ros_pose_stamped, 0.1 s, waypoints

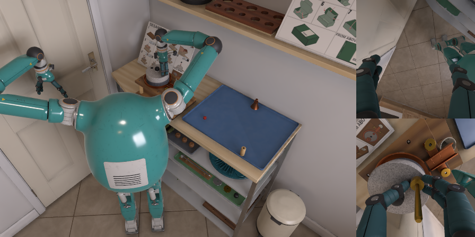R 414 -209 207, 0 0 -100, -98 -17 0, 23, tips 0 -20 145, 12 20 147, -12 19 147. L 251 378 239, 0 -1 -100, -35 -94 1, 126, tips 0 75 145, 12 -74 147, -12 -74 147. Base. Camera -903 -155 1198, 68 -7 -73, -11 -99 0
right_pose: {position: {x: 0.4139, y: -0.2087, z: 0.2075}, orientation: {x: -0.766, y: 0.643, z: 0.000, w: 0.002}}
right_gripper: {position: 0.0229}
right_thumb: {thumb_x: 0.0000, thumb_y: -0.0204, thumb_z: 0.1455}
right_index: {index_x: 0.0115, index_y: 0.0198, index_z: 0.1468}
right_middle: {middle_x: -0.0115, middle_y: 0.0195, middle_z: 0.1468}
left_pose: {position: {x: 0.2513, y: 0.3778, z: 0.2391}, orientation: {x: 0.984, y: -0.177, z: 0.001, w: 0.003}}
left_gripper: {position: 0.1261}
left_thumb: {thumb_x: 0.0000, thumb_y: 0.0751, thumb_z: 0.1454}
left_index: {index_x: 0.0115, index_y: -0.0741, index_z: 0.1465}
left_middle: {middle_x: -0.0115, middle_y: -0.0741, middle_z: 0.1465}
base: {forward: 0.0000, left: 0.0000, turn_left: 0.000}

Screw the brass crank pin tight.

right_pose: {position: {x: 0.4145, y: -0.2092, z: 0.2084}, orientation: {x: -0.765, y: 0.644, z: 0.000, w: 0.001}}
right_gripper: {position: 0.0174}
right_thumb: {thumb_x: 0.0000, thumb_y: -0.0180, thumb_z: 0.1455}
right_index: {index_x: 0.0115, index_y: 0.0170, index_z: 0.1467}
right_middle: {middle_x: -0.0115, middle_y: 0.0167, middle_z: 0.1467}
left_pose: {position: {x: 0.2515, y: 0.3777, z: 0.2386}, orientation: {x: 0.984, y: -0.177, z: 0.001, w: 0.003}}
